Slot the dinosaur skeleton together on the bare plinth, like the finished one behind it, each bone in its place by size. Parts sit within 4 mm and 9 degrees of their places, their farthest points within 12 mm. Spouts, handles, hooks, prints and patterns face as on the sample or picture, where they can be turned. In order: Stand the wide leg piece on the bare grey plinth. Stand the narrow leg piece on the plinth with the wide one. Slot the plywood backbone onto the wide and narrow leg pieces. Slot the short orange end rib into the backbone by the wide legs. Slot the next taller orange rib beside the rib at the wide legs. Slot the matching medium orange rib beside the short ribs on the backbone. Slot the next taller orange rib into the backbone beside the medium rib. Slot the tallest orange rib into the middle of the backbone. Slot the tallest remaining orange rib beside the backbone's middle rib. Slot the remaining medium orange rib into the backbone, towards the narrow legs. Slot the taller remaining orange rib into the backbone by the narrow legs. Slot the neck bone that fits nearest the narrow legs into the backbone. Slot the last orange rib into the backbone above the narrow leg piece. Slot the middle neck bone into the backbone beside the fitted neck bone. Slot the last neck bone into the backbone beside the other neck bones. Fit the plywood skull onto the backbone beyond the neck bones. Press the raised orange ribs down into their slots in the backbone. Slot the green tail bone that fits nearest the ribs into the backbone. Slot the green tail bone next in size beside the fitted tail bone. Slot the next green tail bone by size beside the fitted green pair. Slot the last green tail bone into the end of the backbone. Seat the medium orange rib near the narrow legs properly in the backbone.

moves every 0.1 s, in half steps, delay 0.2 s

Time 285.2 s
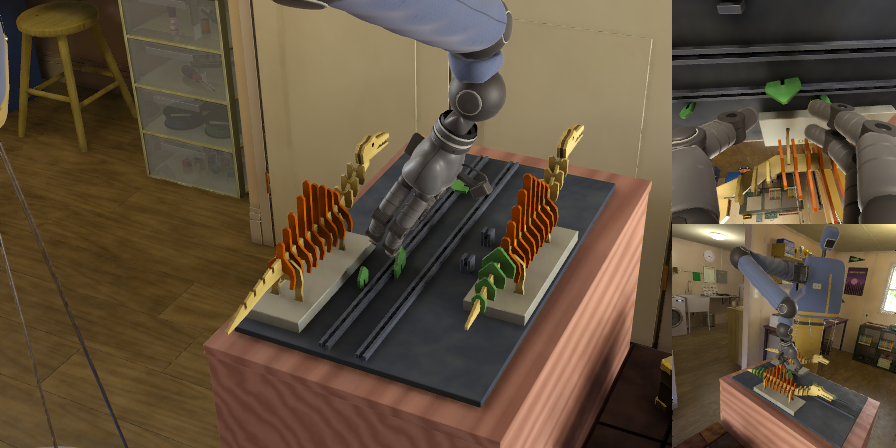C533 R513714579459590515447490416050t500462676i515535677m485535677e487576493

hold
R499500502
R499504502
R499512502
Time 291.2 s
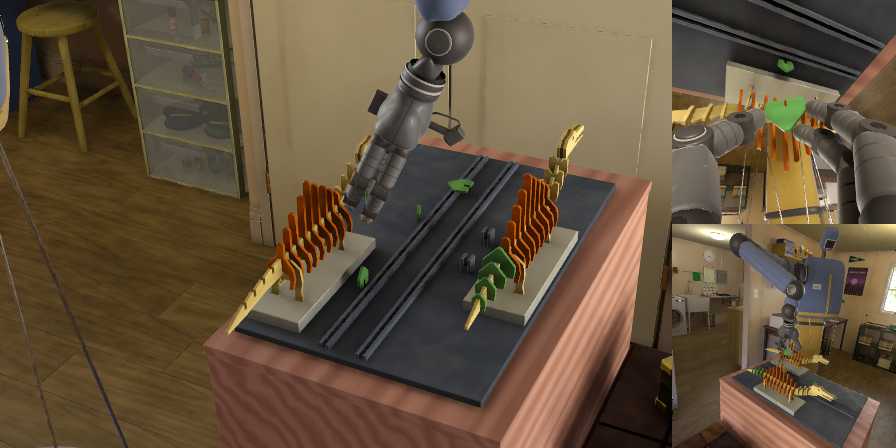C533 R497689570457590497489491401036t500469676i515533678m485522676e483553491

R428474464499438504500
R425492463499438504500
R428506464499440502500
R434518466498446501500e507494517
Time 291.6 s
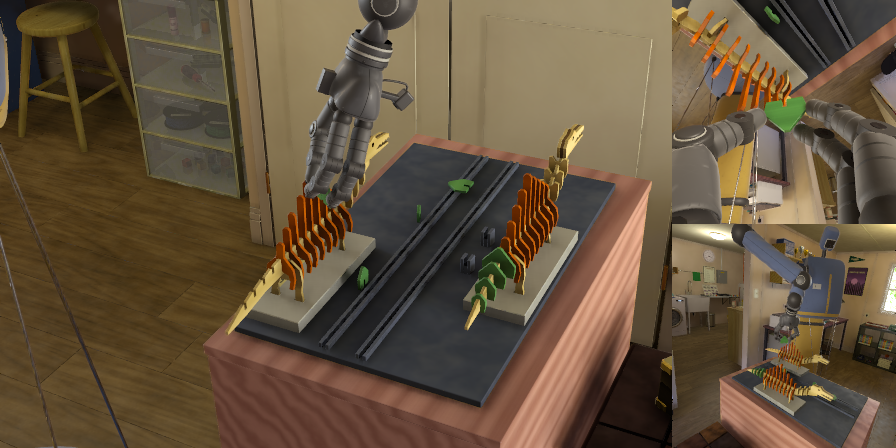C533 R482682560463590478536492407036t500469676i515533678m485522676e482544493

R445536474501456502500e512510520
R458552483501468502500
R474558489500480500500
R486554494500490500500
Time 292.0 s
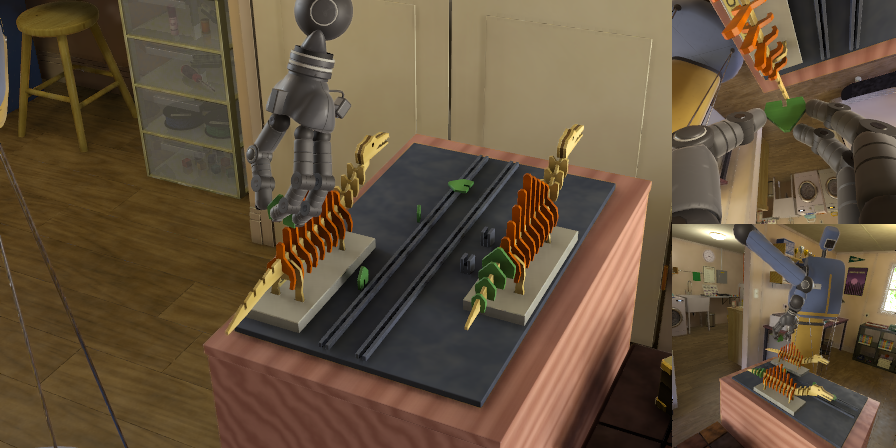C533 R469688553473590466568493427036t500469676i515533678m485522676e484545497

R491538498500496500500
R494522502
R496508501
hold
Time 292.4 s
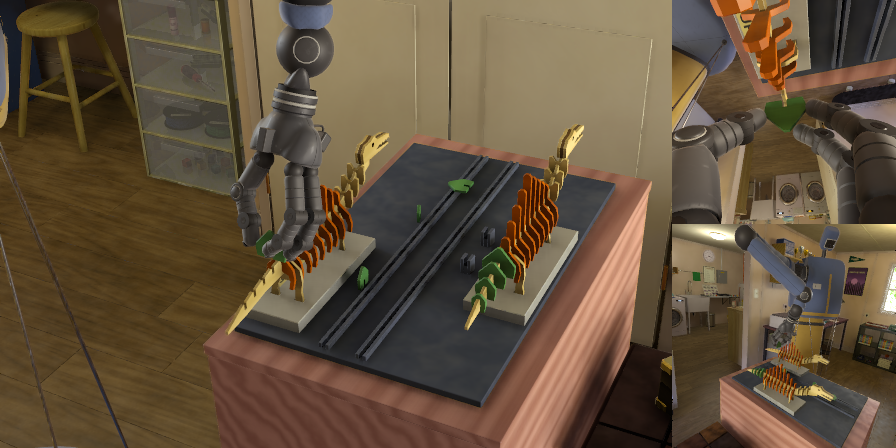C533 R467699551475590464573493432036t500469676i515533678m485522676e487552500

hold
hold
hold
hold
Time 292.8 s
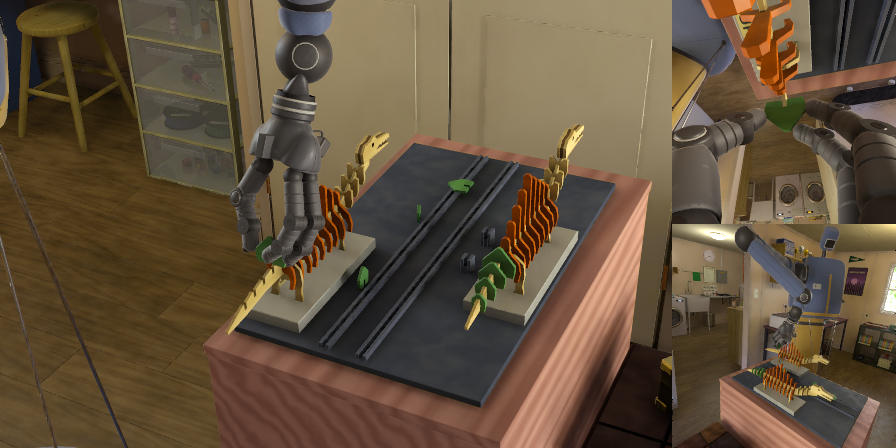C533 R467700551475590464573493432036t500469676i515533678m485522676e487552500

R497502503
R497506503502500499500
R497506503
R496506501
R498508501
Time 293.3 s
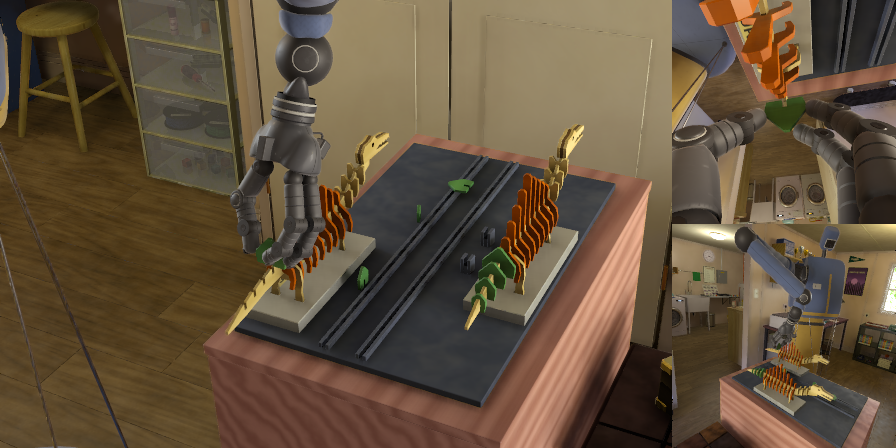C533 R467701551475590465573494432036t500469676i515533678m485522676e487553499

R498508501
hold
hold
hold
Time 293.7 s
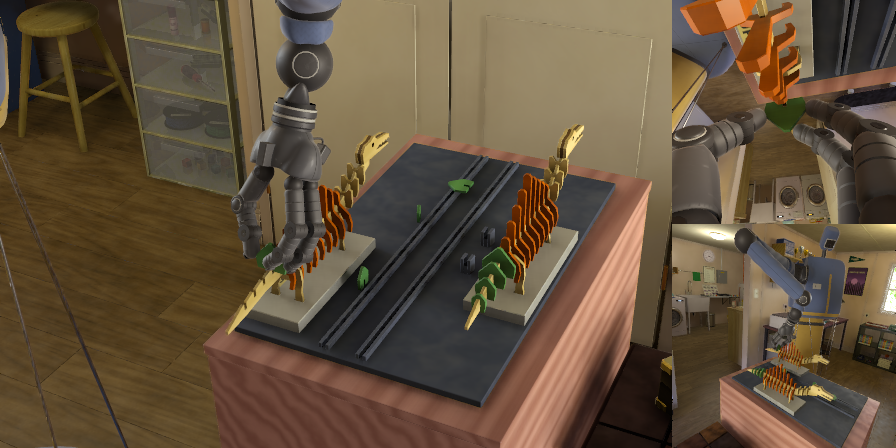C533 R467703551475590465573493432036t500469676i515533678m485522676e487555499

R497504503501500498500
R497508503505502495500
hold
R496500501501500498500
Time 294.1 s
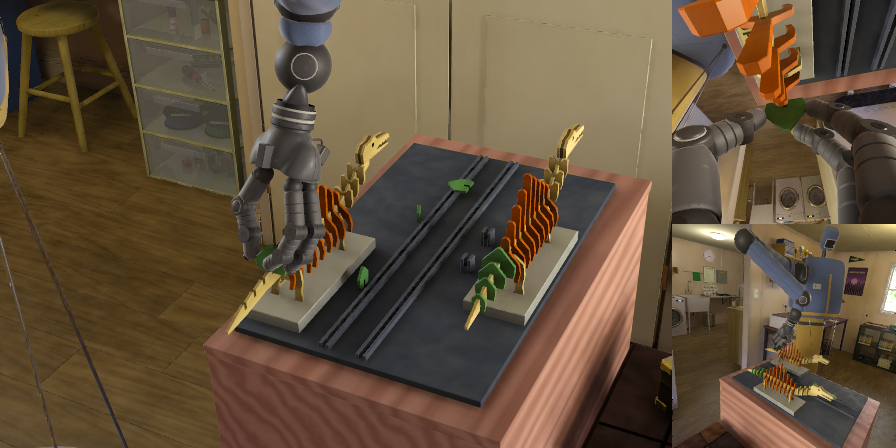C533 R466704551477591466572493431036t500469676i515533678m485522676e487556498

hold
hold
R498502501504496499500e495500491
R496508501508494498500
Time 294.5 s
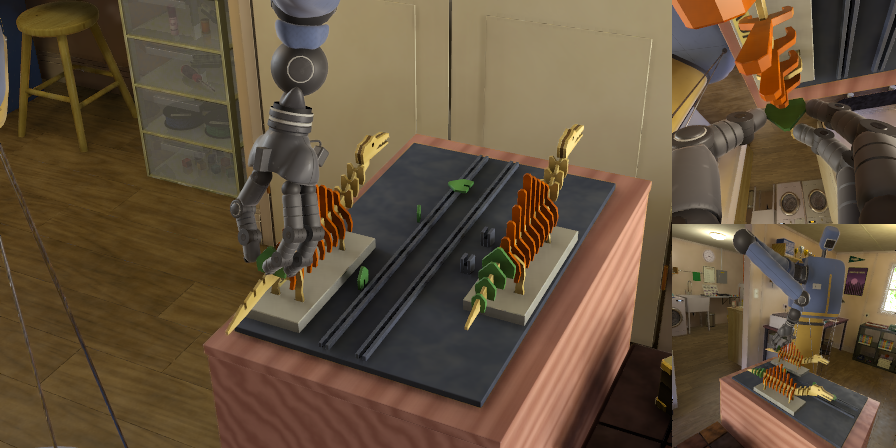C533 R466704551477592467572493431036t500469676i515533678m485522676e487556498

hold
R496502501501498498500
Rt500507499i500489498
R499498502500500500500
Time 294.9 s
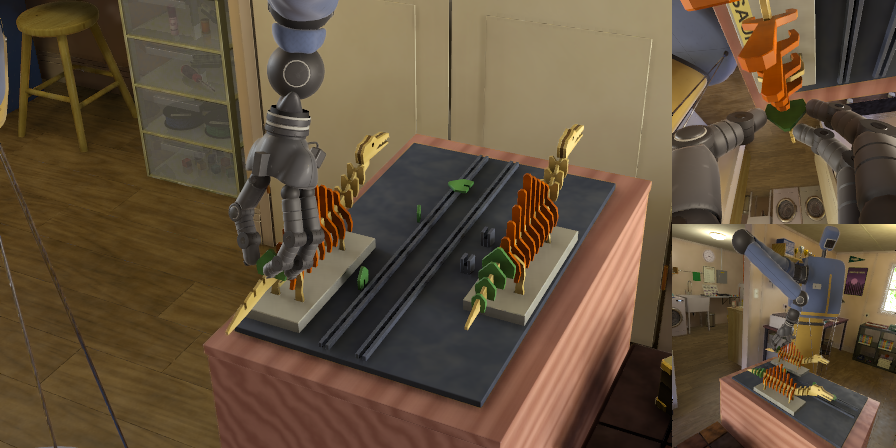C533 R466706551480593469574494434036t500469676i515533678m485522676e486556496

hold
R496500501504498499500e492514477
R496504501508494498500e487522460
R498506501e490530463
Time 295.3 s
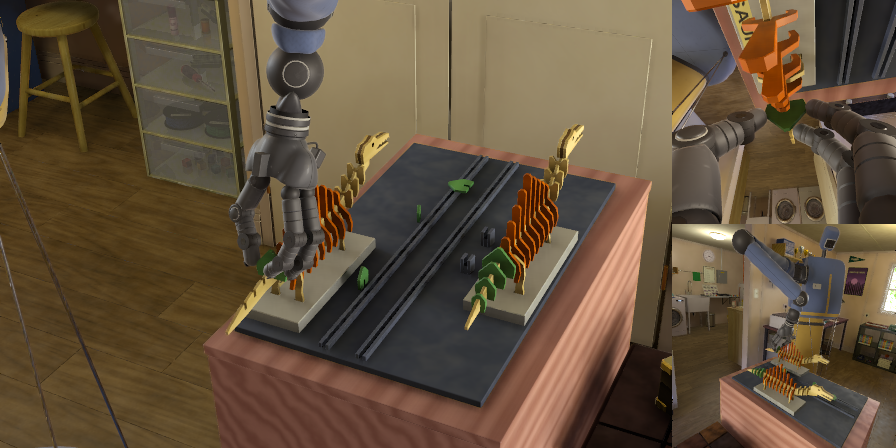C533 R466706551480593470575495434036t500469676i515533679m485522676e485557494

R498506501e494530479
hold
hold
hold
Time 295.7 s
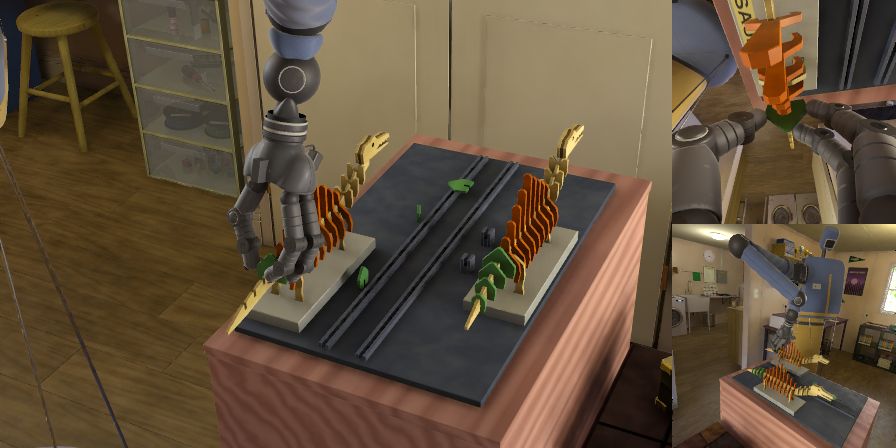C533 R466707551481594472576496435036t500469676i515533679m485522676e484561490

hold
R496500499
R495500497
R495500495
hold
